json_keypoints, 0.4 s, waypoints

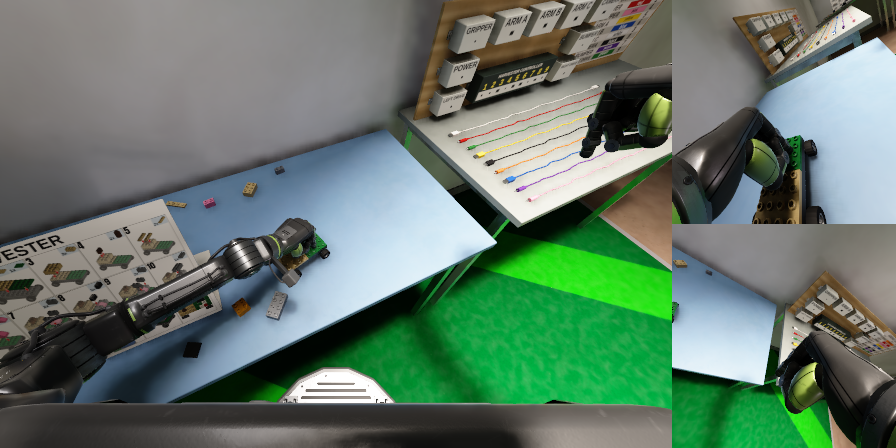R 394 -358 1175, -1 0 -100, 99 17 -1, 0, tips 21 44 81, 17 48 125, 6 43 74, -10 40 66, -23 38 59. L 471 63 800, 26 -29 -92, -77 52 -38, 0, tips 21 -44 80, 19 -44 123, 6 -43 75, -10 -40 66, -22 -39 60. Base. Head 0 54. Camera 90 -2 1416, 59 0 -81, 0 -100 0
{"right": {"points": [395.0, -358.3, 1294.7, 384.1, -360.0, 1174.8, 403.8, -356.7, 1174.6], "thumb": [21.1, 44.0, 80.5], "index": [17.5, 48.1, 124.7], "middle": [6.4, 43.3, 74.2], "ring": [-9.8, 40.1, 66.2], "little": [-22.7, 38.3, 59.3]}, "left": {"points": [440.5, 97.2, 910.6, 463.6, 67.7, 796.2, 479.0, 57.3, 803.7], "thumb": [20.7, -43.6, 80.4], "index": [18.6, -44.2, 123.3], "middle": [6.1, -43.5, 74.6], "ring": [-10.1, -40.2, 66.1], "little": [-21.9, -38.8, 59.7]}, "base": [0.0, 0.0, 0.000], "head": [0.001, 0.943]}

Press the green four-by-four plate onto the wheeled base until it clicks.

{"right": {"points": [396.9, -358.0, 1294.2, 385.9, -359.7, 1174.3, 405.6, -356.4, 1174.1], "thumb": [21.0, 43.9, 80.8], "index": [17.4, 48.4, 124.8], "middle": [6.4, 43.3, 74.1], "ring": [-9.8, 40.1, 66.1], "little": [-22.7, 38.4, 59.2]}, "left": {"points": [437.9, 98.3, 893.8, 456.5, 71.7, 777.8, 472.2, 61.3, 784.5], "thumb": [20.9, -44.5, 79.9], "index": [19.9, -34.5, 118.2], "middle": [6.0, -43.2, 74.9], "ring": [-10.2, -39.9, 66.4], "little": [-22.0, -38.4, 59.8]}, "base": [0.0, 0.1, 0.000]}
